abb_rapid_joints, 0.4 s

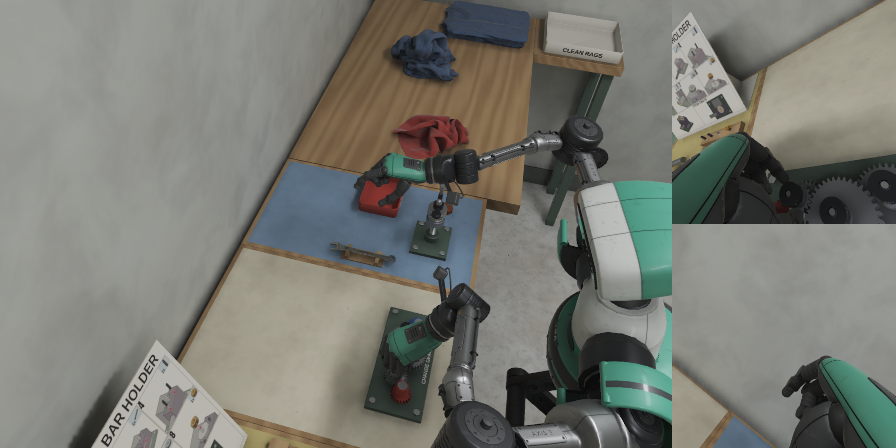R joints 138 80 -120 128 38 -41 66, 564 -242 231, 60 10 -79, 78 13 61, 39, tips 15 9 124, 16 84 126, 6 43 74, -10 40 66, -22 40 60. L joints 120 36 -108 131 67 -93 120, 418 78 72, 1 -1 -100, -90 -43 0, 16, tips 15 -25 124, 15 -69 126, 7 -43 73, -10 -40 65, -21 -39 59. Torso joints 224. Base. Camera 404 798 1142, 16 -70 -70, -96 -26 4
T_ROB_R: MoveAbsJ [138.1,80.2,-119.9,127.9,38.5,-41.1,65.9], vmax, fine, tool0;
T_ROB_R: g_MoveTo 39.3;
T_ROB_R: Set_thumb [15.2,9.3,124.5];
T_ROB_R: Set_index [15.6,83.8,125.7];
T_ROB_R: Set_middle [6.2,43.3,73.9];
T_ROB_R: Set_ring [-9.9,40.2,66.1];
T_ROB_R: Set_little [-21.7,39.5,59.6];
T_ROB_L: MoveAbsJ [120.2,35.6,-107.7,130.7,67.4,-92.8,119.9], vmax, fine, tool0;
T_ROB_L: g_MoveTo 16.4;
T_ROB_L: Set_thumb [15.1,-24.7,124.2];
T_ROB_L: Set_index [14.9,-69.4,125.7];
T_ROB_L: Set_middle [6.7,-43.0,73.0];
T_ROB_L: Set_ring [-9.9,-40.2,65.0];
T_ROB_L: Set_little [-21.1,-39.3,58.7];
Set_torso [223.8];
Set_base [0.0,0.0,0.0];

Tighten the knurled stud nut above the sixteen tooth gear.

T_ROB_R: MoveAbsJ [138.1,80.2,-119.9,127.9,38.4,-41.1,65.9], vmax, fine, tool0;
T_ROB_R: g_MoveTo 39.5;
T_ROB_R: Set_thumb [15.3,9.1,124.4];
T_ROB_R: Set_middle [6.3,44.0,73.3];
T_ROB_R: Set_ring [-9.9,40.2,66.2];
T_ROB_R: Set_little [-21.5,39.5,59.6];
T_ROB_L: MoveAbsJ [120.1,35.4,-107.7,130.6,67.6,-93.0,119.8], vmax, fine, tool0;
T_ROB_L: g_MoveTo 9.9;
T_ROB_L: Set_thumb [15.1,-28.9,124.2];
T_ROB_L: Set_index [14.9,-63.1,125.7];
T_ROB_L: Set_middle [5.7,-44.0,73.7];
T_ROB_L: Set_ring [-9.9,-40.2,65.9];
T_ROB_L: Set_little [-20.7,-39.4,58.9];
Set_base [0.0,-0.1,0.0];
